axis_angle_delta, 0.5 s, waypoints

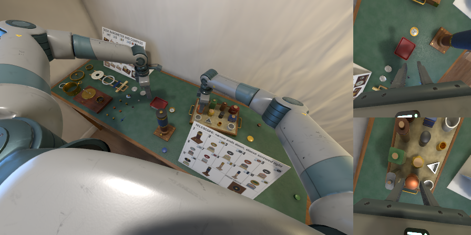R 638 38 82, 1 0 -100, -99 -15 -1, 53. L 556 359 178, 0 0 -100, -87 -50 0, 35. Base. Camera 119 25 812, 46 17 -87, 34 -94 0

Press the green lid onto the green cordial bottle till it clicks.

right position: -0.3 -0.8 2.1; rotation: 0.76 0.64 0.06 0.1
left position: 0.0 0.0 0.0
